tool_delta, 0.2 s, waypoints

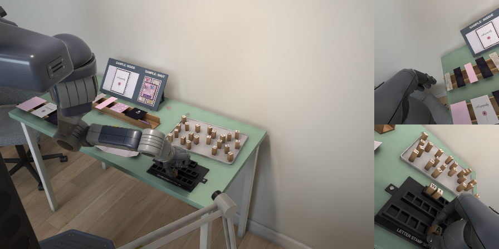R -45 768 822, 1 100 1, 57 -1 82, 3, tips 16 35 124, 16 61 125, 7 45 63, -10 43 56, -22 42 51. L -680 480 1219, 0 100 0, -30 0 -95, 96, tips 15 12 123, 21 -106 124, 4 -106 125, -13 -107 122, -28 -104 102. Base. Camera 801, 0 57 82, 100 0 0

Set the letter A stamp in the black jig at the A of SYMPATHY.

R499500501500500500499t500499500i500501500m500500500r500500500l501499500 L500500500500500500500 B500500500
